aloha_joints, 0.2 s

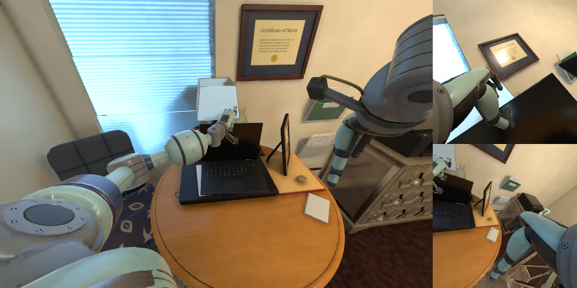R joints 113 19 -86 114 -103 95 -87, 452 18 1201, 0 0 -100, 100 0 0, 96, tips 15 -12 123, 21 106 124, 4 106 125, -13 107 122. L joints 45 48 -44 79 -29 -33 89, 753 444 1052, 79 21 -58, -56 -16 -82, 29, tips 16 -17 107, 16 -77 107, 6 -43 74, -10 -41 66. Torso joints 453. Camera 104 54 1418, 66 51 -56, 61 -79 0
[0.777, 0.846, -0.770, 1.376, -0.512, -0.579, 1.559, 0.30, 0.016, -0.017, 0.107, 0.016, -0.077, 0.107, 0.006, -0.043, 0.074, -0.010, -0.041, 0.066, 1.966, 0.334, -1.497, 1.983, -1.792, 1.656, -1.511, 1.00, 0.015, -0.012, 0.123, 0.021, 0.106, 0.124, 0.004, 0.106, 0.125, -0.013, 0.107, 0.122, 0.453]

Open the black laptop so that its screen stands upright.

[0.777, 0.843, -0.767, 1.369, -0.519, -0.575, 1.563, 0.30, 0.015, -0.015, 0.106, 0.016, -0.077, 0.107, 0.006, -0.043, 0.074, -0.010, -0.041, 0.066, 1.966, 0.333, -1.497, 1.981, -1.792, 1.656, -1.511, 1.00, 0.015, -0.012, 0.123, 0.021, 0.106, 0.124, 0.004, 0.106, 0.125, -0.013, 0.107, 0.122, 0.453]
